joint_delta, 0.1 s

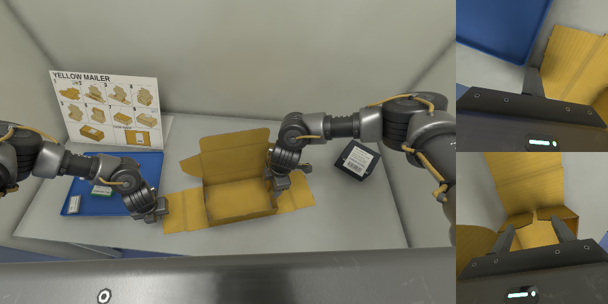R joints 66 23 -108 93 -63 -24 59, 433 -171 87, 2 0 -100, -99 -15 -2, 74. L joints 62 30 -125 97 -43 -29 -18, 351 243 16, 0 0 -100, 16 -99 0, 0. Torso joints 945. Base. Camera 116 -1 826, 53 -2 -85, -3 -100 0

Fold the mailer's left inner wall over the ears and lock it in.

R485496493476515502480501 L497497501492502503497500 T499 B500500500
